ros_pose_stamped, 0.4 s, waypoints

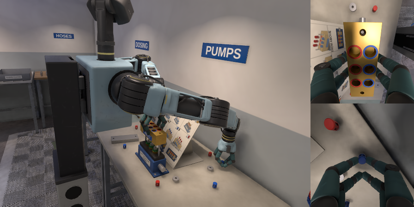R 583 -195 829, 0 0 -100, 77 -64 0, 12, tips 19 -14 130, 19 14 131, -19 5 127, -19 -6 127. L 271 -4 992, 0 1 -100, -100 1 0, 49, tips 18 33 131, 19 -32 131, -19 -32 131, -19 33 131. Base. Camera -144 -723 1410, 48 82 -32, 87 -49 5
right_pose: {position: {x: 0.5835, y: -0.1946, z: 0.8289}, orientation: {x: -0.905, y: -0.425, z: 0.000, w: 0.002}}
right_gripper: {position: 0.0117}
right_thumb: {thumb_x: 0.0186, thumb_y: -0.0139, thumb_z: 0.1301}
right_index: {index_x: 0.0186, index_y: 0.0140, index_z: 0.1308}
right_middle: {middle_x: -0.0186, middle_y: 0.0054, middle_z: 0.1270}
right_ring: {ring_x: -0.0186, ring_y: -0.0058, ring_z: 0.1272}
left_pose: {position: {x: 0.2715, y: -0.0039, z: 0.9917}, orientation: {x: -0.705, y: 0.710, z: 0.003, w: 0.004}}
left_gripper: {position: 0.0491}
left_thumb: {thumb_x: 0.0185, thumb_y: 0.0328, thumb_z: 0.1308}
left_index: {index_x: 0.0186, index_y: -0.0324, index_z: 0.1306}
left_middle: {middle_x: -0.0186, middle_y: -0.0323, middle_z: 0.1308}
left_ring: {ring_x: -0.0186, ring_y: 0.0329, ring_z: 0.1309}
base: {forward: 0.0000, left: 0.0000, turn_left: 0.000}

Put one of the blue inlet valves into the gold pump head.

right_pose: {position: {x: 0.5828, y: -0.1951, z: 0.8493}, orientation: {x: -0.905, y: -0.425, z: 0.000, w: 0.002}}
right_gripper: {position: 0.0000}
right_thumb: {thumb_x: 0.0186, thumb_y: -0.0019, thumb_z: 0.1251}
right_index: {index_x: 0.0186, index_y: -0.0039, index_z: 0.1228}
right_middle: {middle_x: -0.0186, middle_y: -0.0027, middle_z: 0.1239}
right_ring: {ring_x: -0.0186, ring_y: 0.0032, ring_z: 0.1232}
left_pose: {position: {x: 0.2713, y: -0.0040, z: 0.9930}, orientation: {x: -0.705, y: 0.709, z: 0.003, w: 0.004}}
left_gripper: {position: 0.0342}
left_thumb: {thumb_x: 0.0184, thumb_y: 0.0056, thumb_z: 0.1235}
left_index: {index_x: 0.0176, index_y: 0.0096, index_z: 0.1116}
left_middle: {middle_x: -0.0196, middle_y: 0.0097, middle_z: 0.1118}
left_ring: {ring_x: -0.0196, ring_y: -0.0091, ring_z: 0.1129}
base: {forward: -0.0002, left: -0.0002, turn_left: 0.000}
